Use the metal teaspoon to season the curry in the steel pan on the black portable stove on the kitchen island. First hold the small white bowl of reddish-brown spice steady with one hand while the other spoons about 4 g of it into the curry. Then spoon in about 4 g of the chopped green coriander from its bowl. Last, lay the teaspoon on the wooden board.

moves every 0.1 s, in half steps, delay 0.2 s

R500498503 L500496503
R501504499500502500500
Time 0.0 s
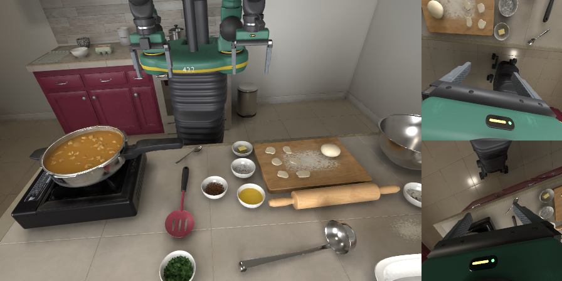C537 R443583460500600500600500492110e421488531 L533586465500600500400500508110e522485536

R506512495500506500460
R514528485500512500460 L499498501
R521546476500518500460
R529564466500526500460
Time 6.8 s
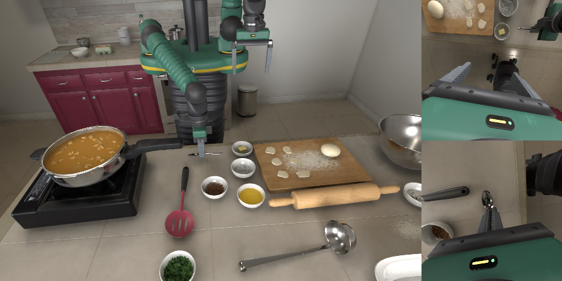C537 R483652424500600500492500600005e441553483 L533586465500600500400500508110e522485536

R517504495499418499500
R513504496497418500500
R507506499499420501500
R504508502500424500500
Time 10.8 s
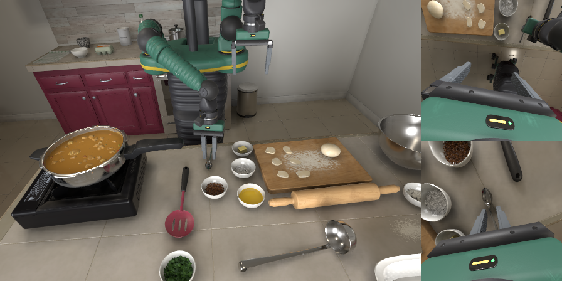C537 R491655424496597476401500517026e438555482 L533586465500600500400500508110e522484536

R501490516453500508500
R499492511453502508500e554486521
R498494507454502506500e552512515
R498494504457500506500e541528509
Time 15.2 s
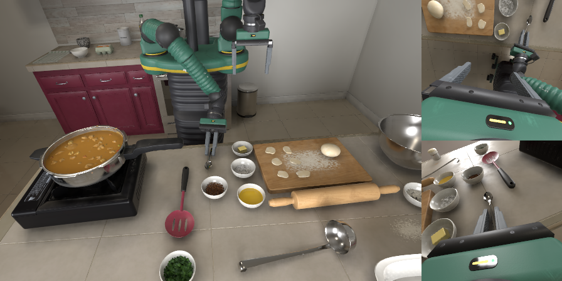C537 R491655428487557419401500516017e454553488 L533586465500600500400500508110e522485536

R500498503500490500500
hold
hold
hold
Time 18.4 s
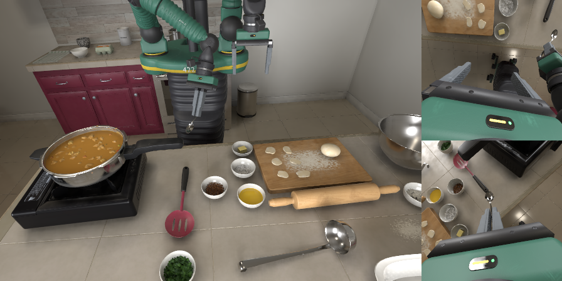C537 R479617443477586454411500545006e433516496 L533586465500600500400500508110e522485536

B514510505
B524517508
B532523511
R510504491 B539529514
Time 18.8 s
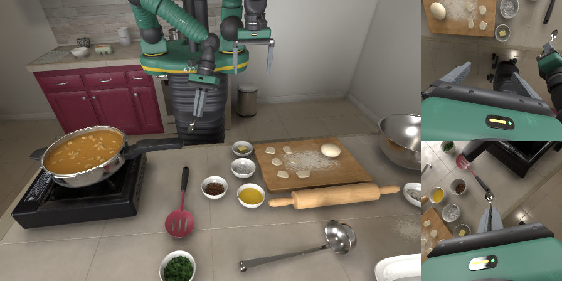C537 R482617440478585453410501544006e435516492 L535585463500600500400501507110e524485533

B544533516
B548536517
B550537518
B550537518
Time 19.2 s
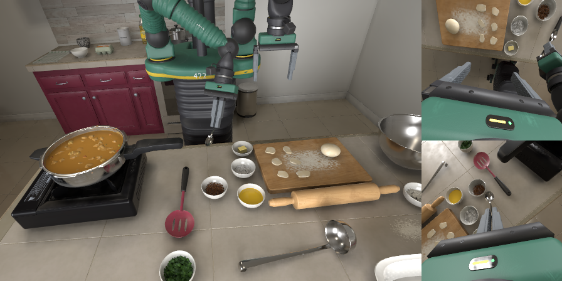C537 R501618419480586453408500540006e450517473 L553586445500600500400500503110e536485518

B548535517
B544532516
B538528514
B531523511
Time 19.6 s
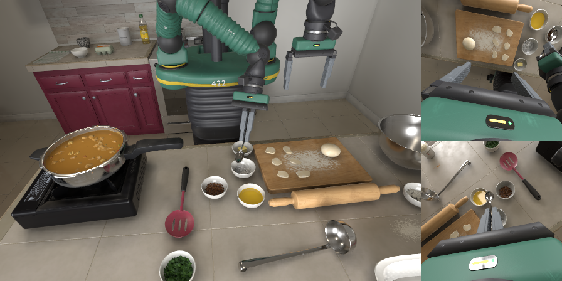C537 R524618398482586452406500535006e470516449 L575586427500600500400500497110e554485498

B523516508
B513509505
hold
hold
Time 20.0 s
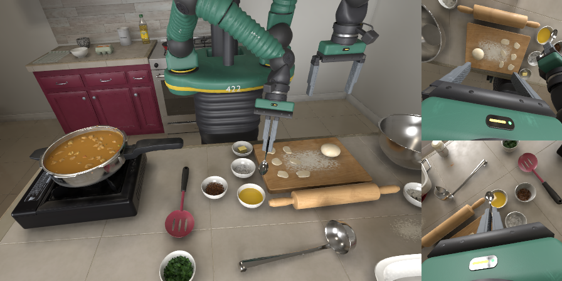C537 R539618386483586451405500532006e483516434 L589586417499600501400499494110e566485487

hold
hold
hold
hold
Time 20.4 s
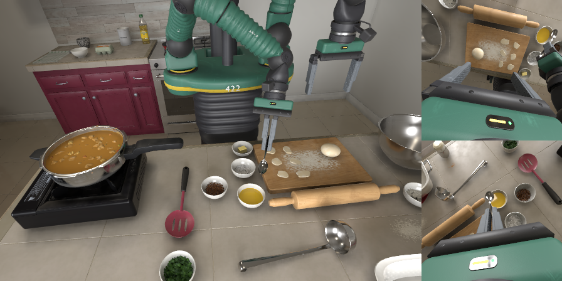C537 R537617387484586451405501531006e483516433 L587585418500600500400500494110e566485486

hold
hold
hold
hold
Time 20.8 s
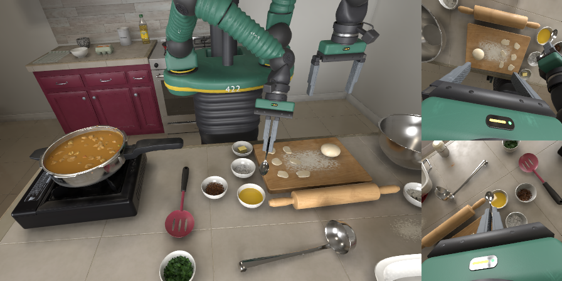C537 R538618387484586451405500531006e484516433 L588586417500600500400500494110e567485485

R487500504501502499500 L490500495499504501500
R478504506504504499500 L482506486498510504460
R464508511507506496500 L473512476497518506460
R451514514512510495500 L465518467495524507460
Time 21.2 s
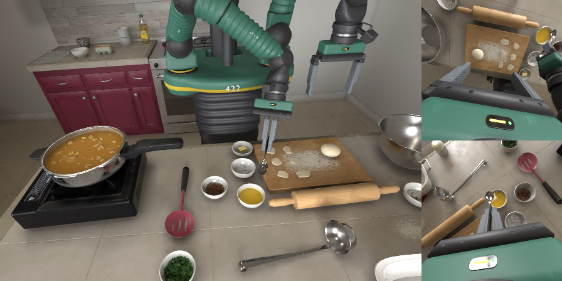C537 R537618387484586452405500532006e484516433 L587586416499600500400499496107e567485485

R435518518515514492500 L451524458494532511460
R422522522517516492500 L442530447492540515460
R418524523517516492500e437494495 L432536437491548517469
R421524520517514492500e437500495 L426542430489552518500
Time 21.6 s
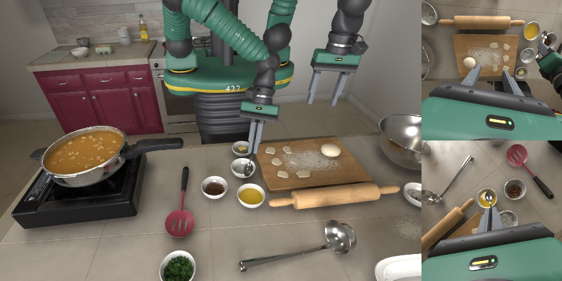C537 R525622390484591461408501540006e476514432 L579591408491600498402492517050e568486479

R430522518516514494500e445500499 L423544427491554519500
R443516514513512494500e456502499 L423544427489556521500
R460510512510508496500 L423542429489554521500
R474506510506504497500 L421542436488552519500
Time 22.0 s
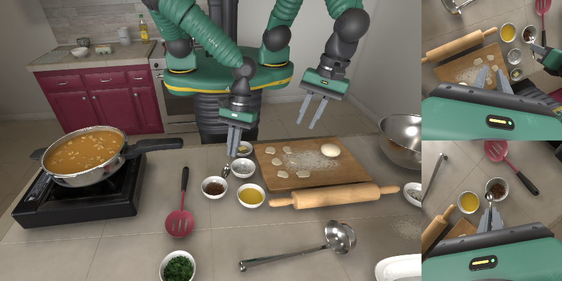C537 R510627394486595474413501550006e463513432 L563601392477597498418482554026e572493463

R487502506 L421540445489548518500
L419540455491544517500
L417540465492538515500
L415538472491534514500
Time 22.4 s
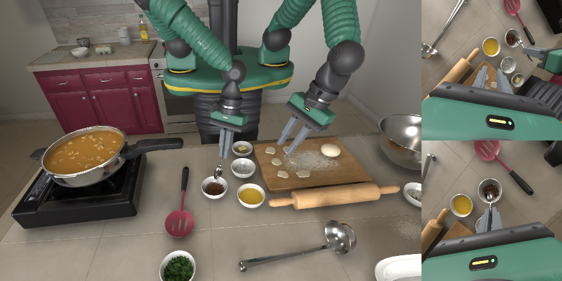C537 R505629395487597478415501552006e458512433 L546611379464593504447476581026e575505446

L413536481492530512500
L411536488492528510500
L411536494494526508500
L412536496494524508500
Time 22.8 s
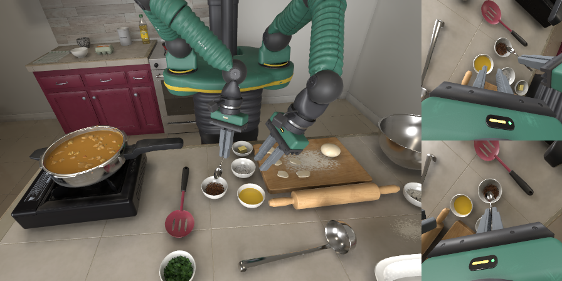C537 R505629395487597478415501552006e458512433 L528620373457590510471476593026e573518435

L421534496495520510500
L431528498495518507500
L445522499497514506500
L456516499497512506500
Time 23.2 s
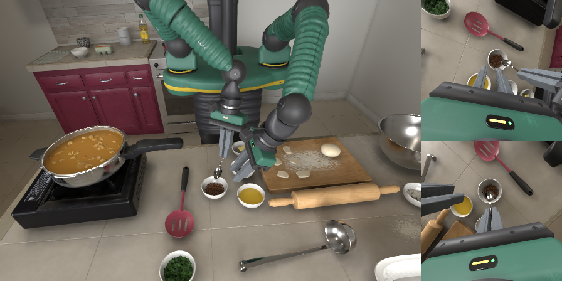C537 R505629395487597478415501552006e458512433 L510628372453587515490478597026e566530428

L469510501496508504500
L479506500497506503500
hold
L497498503
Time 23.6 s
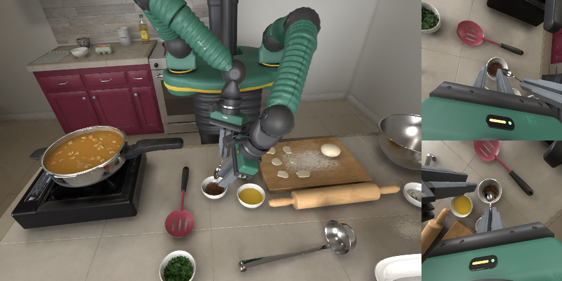C537 R505629395487597478415501552006e458512433 L501632371452586517499480598026e561537425

hold
hold
hold
hold
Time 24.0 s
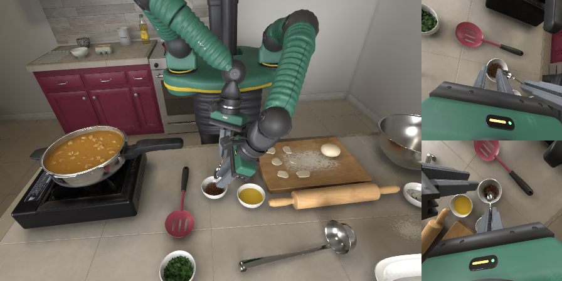C537 R505629395487597478415501552006e458512433 L500632371452586517500480598026e560539425

R501498501 L503494503
R504498502
R503496503 L501494504
L501496504
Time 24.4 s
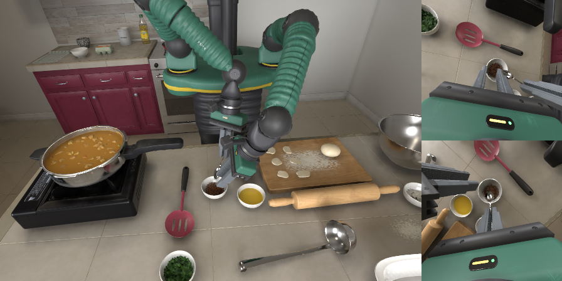C537 R505629395487597478415501552006e458512433 L500632371452586517499480598026e560538425

hold
hold
L496506501500500506497
L489516502501500510500
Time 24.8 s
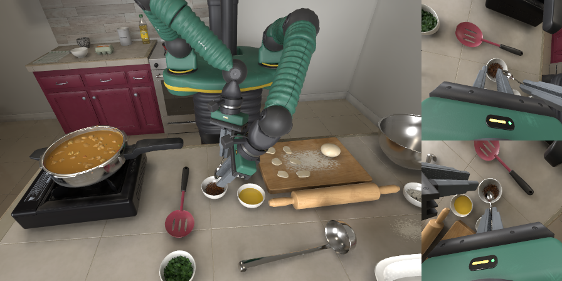C537 R505629395487597478415501552006e458512433 L501632371452586517499480598026e560538425

L480528502500500518500
L474538502500498524500
L474544502500498527500
L474542502500500524500
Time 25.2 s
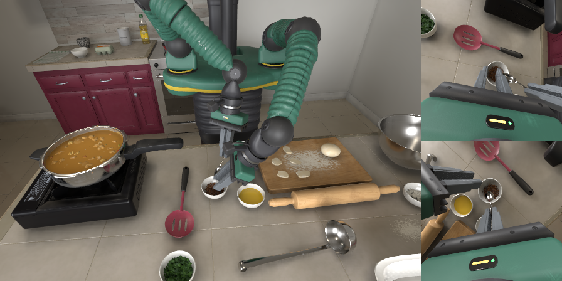C537 R505629395487597478415501552006e458512433 L497637371444581518502479598023e562543423

L481536503500500518500
L491528505
L498524507498500504500
L498520507
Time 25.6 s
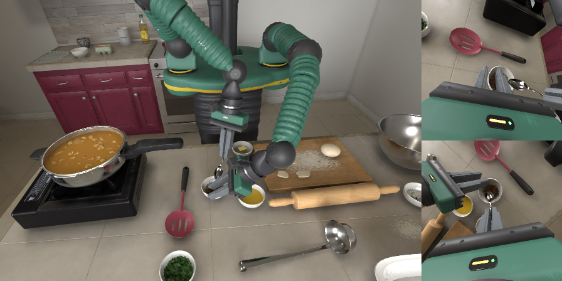C537 R505629395487597478415501552006e458512433 L493646371432571519504479598023e565556421

L500514506
L501510504
hold
hold
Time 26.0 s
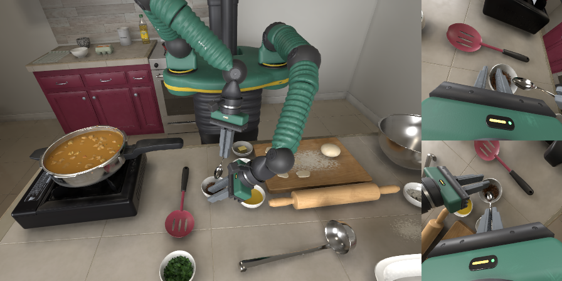C537 R505629395487597478415501552006e458512433 L492650372431570518505480598023e565561421

L500496503500500500477
hold
hold
hold
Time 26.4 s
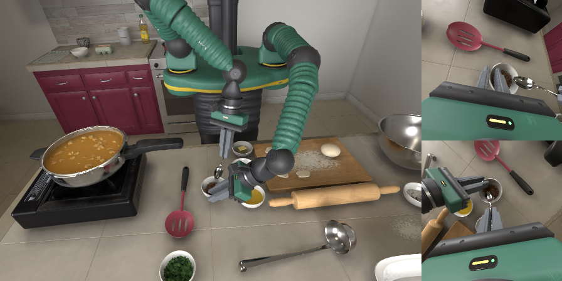C537 R505629395487597478415501552006e458512433 L493651372431570518505479598009e565561421

hold
hold
hold
hold
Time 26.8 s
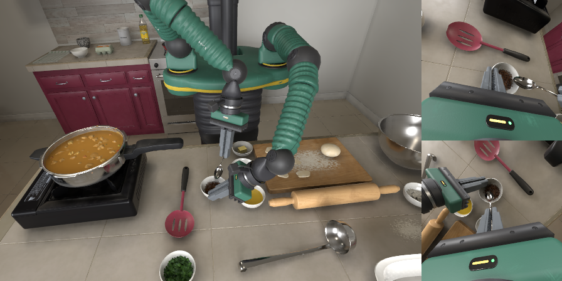C537 R505629395487597478415501552006e458512433 L493651372431570518505479598005e565561421

hold
hold
hold
hold
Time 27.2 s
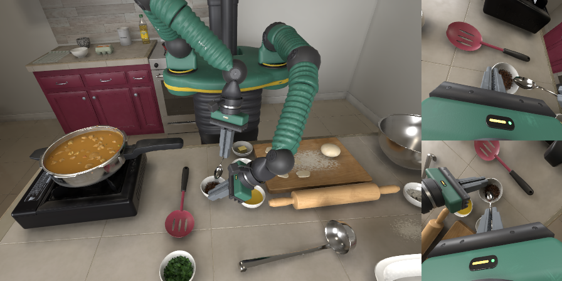C537 R505629395487597478415501552006e458512433 L493651372431570518505479598005e565561421

R501504499493512490500
R506514495487526477500
R508520488479538462500e483494508
R508524488474546453500e470504500
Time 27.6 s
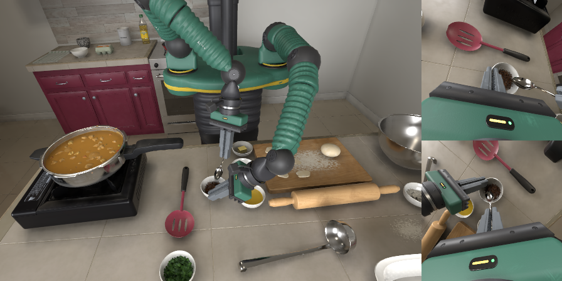C537 R505630395490596475419507558006e458512433 L493651372431570518505479598005e565561421

R507522493477542456500e464520490
R509520498483530467500e464534481
R507526499491518481500
R503534500
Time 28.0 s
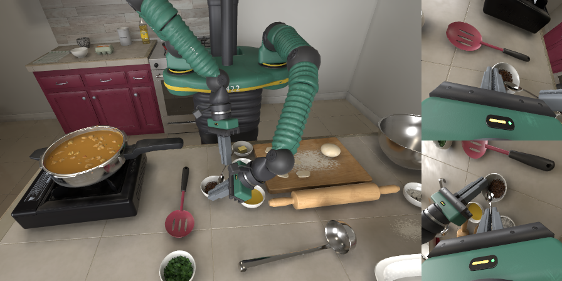C537 R507635392509591460446538575006e453513433 L493651372431570518505479598005e565561421

R501530501
R500522503497500500500
R491512505494502500500
R482504510492504500500
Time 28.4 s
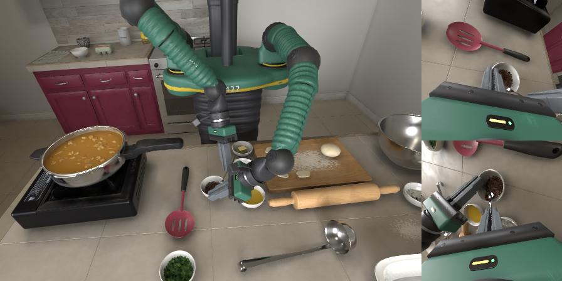C537 R508642392512590457452543576006e450521428 L492651372431570518505479598005e565561421

R477502510492504500500
R478502509491502502500
R480502507491500505500
R480502507493500507500
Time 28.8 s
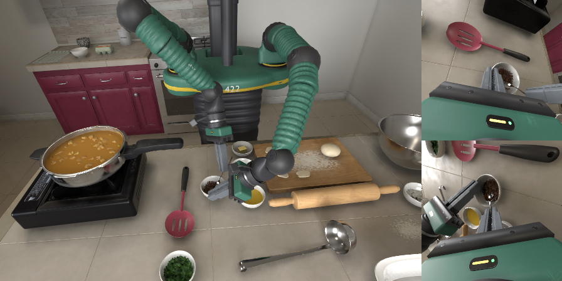C537 R504644393511587451454548574006e447524427 L492651372431570518505479598005e565561421

R480502507494500505500
R481500506496500504500
R484498503497500503500
R489496502496500501500
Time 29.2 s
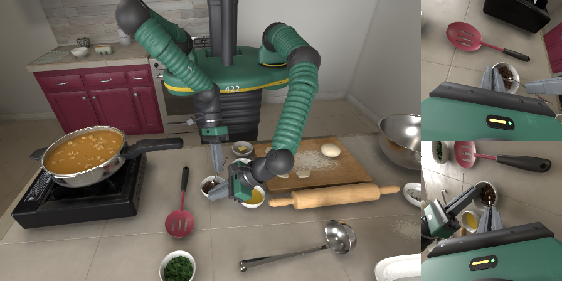C537 R499645394508584447452550572006e446526426 L492651372431570518505479598005e565561421

R489494502494502503500
R489494502496502504500
R491496502497498511500
R493498501498494518500
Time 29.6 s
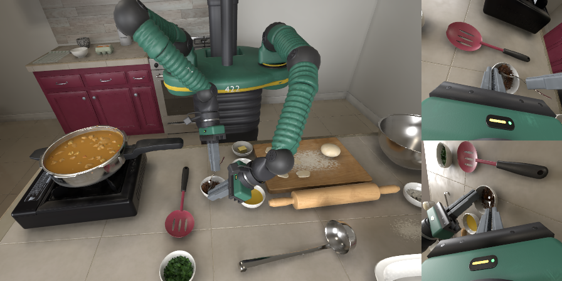C537 R497644394507582444451552570006e445526426 L492651372431570518505479598005e565561421

R497500503498488531500
R500502503496484544500
R503508503497480556500
R505512506500480565500e615530485
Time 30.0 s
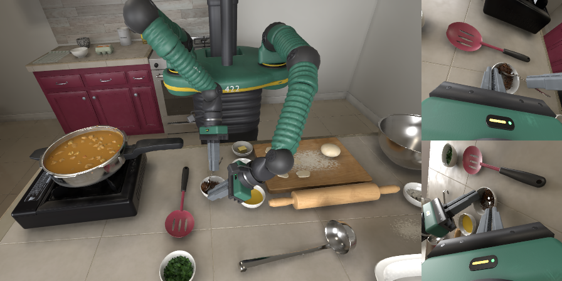C537 R496645395497582442438543565006e452525425 L492651372431570518505479598005e565561421

R508512506500484565500
R510510508495488561500
R511500506488494546500
R512490505482498525500
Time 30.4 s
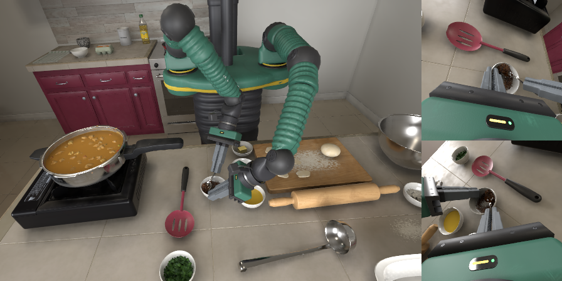C537 R497648395468573439417509555006e476531422 L492651372431570518505479598005e565561421

R513486502484500512500
R516486499487500506500
R517488498485500508500
R516486497481498512500
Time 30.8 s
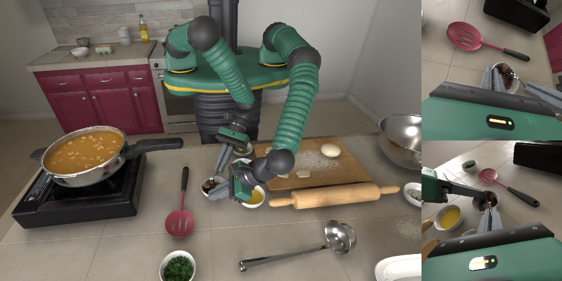C537 R500646395456558432415499553006e493539424 L493651372431570518505479598005e565561421

R510484499484498509500
R504486502490500504500e510512502
R499492501
R497496500499500501500
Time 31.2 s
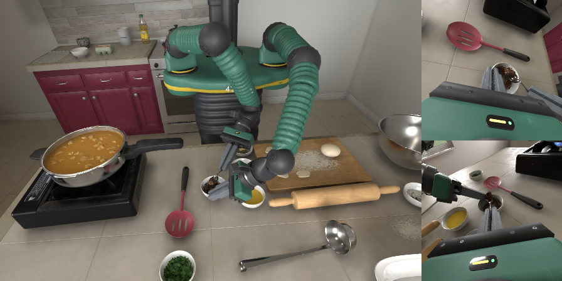C537 R503644395453548425415499553006e500543426 L493651372431570518505479598005e565561421

hold
hold
hold
R497486503500502500500
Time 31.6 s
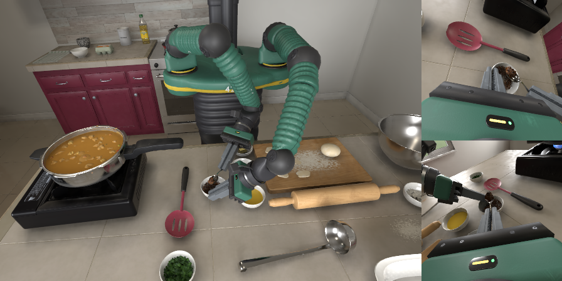C537 R502643394453546425415499553006e500544426 L493651372431570518505479598005e565561421

R494470503500504500500
R490450501500508500500
R484430501500512500500
R482412500500516500500e466434510
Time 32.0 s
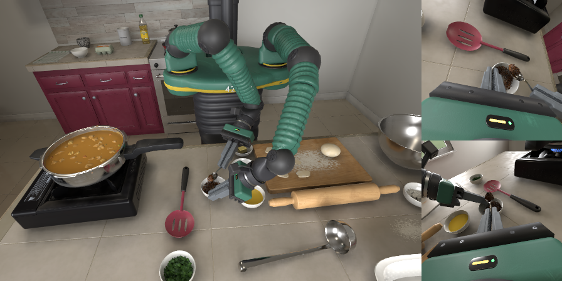C537 R502639394452547426416499554006e500541427 L493651372431570518505479598005e565561421

R482400500499518499500e460430515
R477394499499520501500e461428522
R475396499499520501500e462430526
R466410501499520501500
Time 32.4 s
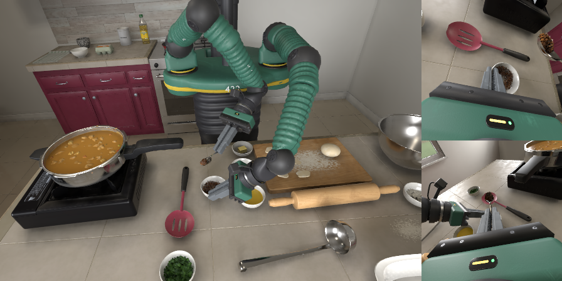C537 R498620394444547432423500564006e493527429 L493651372431570518505479598005e565561421

R452430503499520501500
R436452507500518500500
R422470509500518500500
R409486509499520501500e454480506
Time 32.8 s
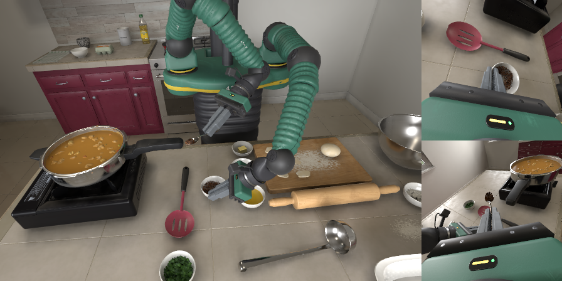C537 R490603394435547441433500574006e484513435 L493651372431570518505479598005e565561421

R403494512499520501500e452486503
R400498512500518500500e453486508
R400498512500518500500e454484509
R400498512500518500500e456486510
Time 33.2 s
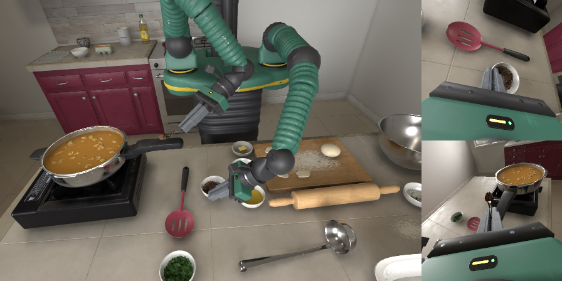C537 R470601396427547450444500583006e474507438 L493651372431570518505479598005e565561421

R402498513500518500500e457488512
R400498512500520500500
R400498512500520500500
R400498512500518500500
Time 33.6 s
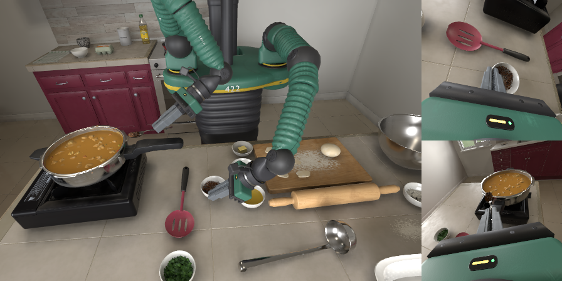C537 R448601398421547461455500590006e464503441 L493651372431570518505479598005e565561421

R400498512500518500500
R406498512504516502500e458498511
R415496510511514501500e458498511
R433494509526512498500
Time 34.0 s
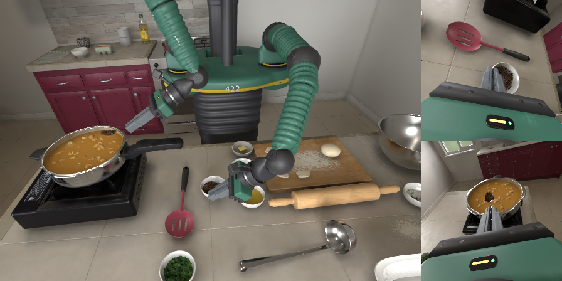C537 R426601400416547473469499595006e456501445 L493651372431570518505479598005e565561421

R453494508540508496500
R476492506555504496500
R491490502567500496500
R499488501574496495500e483534467
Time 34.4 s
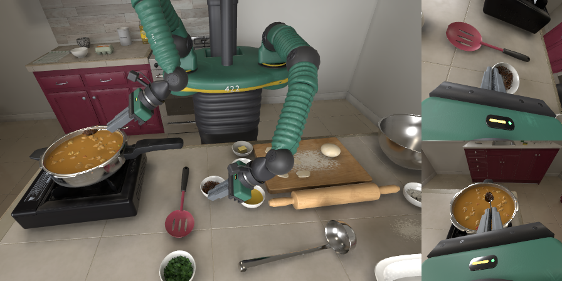C537 R413601402416553491476477594006e449500447 L492651372431570518505479598005e565561421

R500488500575494494500e484542458
R500488500575490494500e490546456
R499488501575486494500e495548456
R499486501575480494500e499546460
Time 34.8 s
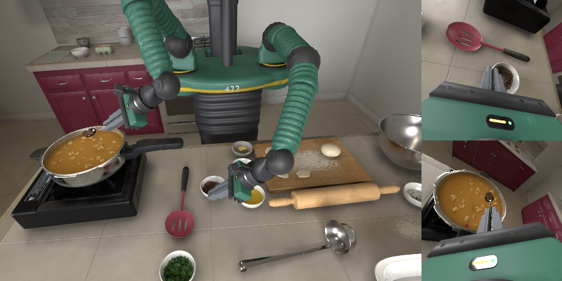C537 R412599401418554519471432568006e446506441 L492651372431570518505479598005e565561421

R500486500573478494500e502544463
R500486500565480495500e512536468
R500488500555484496500e525526474
R500492500538488498500e531514483
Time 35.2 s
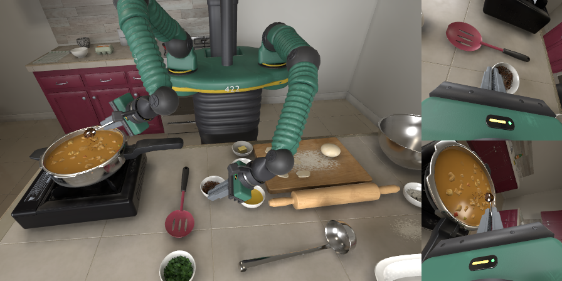C537 R411597401417543535461410518006e445515433 L492651372431570518505479598005e565561421

R500494500524492497500e527506489
R501494501511496498500
hold
hold
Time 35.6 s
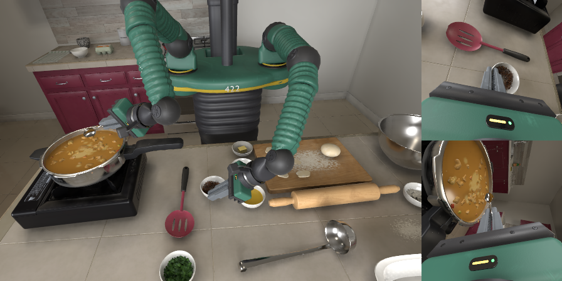C537 R411596400415535539459409492006e450519429 L492651372431570518505479598005e565561421

hold
hold
hold
hold
